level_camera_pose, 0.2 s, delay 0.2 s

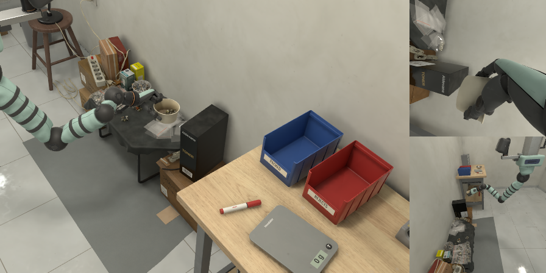R -115 1220 1386, 80 58 -16, 20 0 98, 84, tips 14 -2 125, 25 95 127, 5 99 126, -12 43 56, -28 40 51. Base. Camera 1649, 4 70 71, 100 -6 0
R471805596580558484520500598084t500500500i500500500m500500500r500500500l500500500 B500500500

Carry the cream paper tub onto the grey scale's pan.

R485791580578558475531499595069t500523501i501495501m500488499
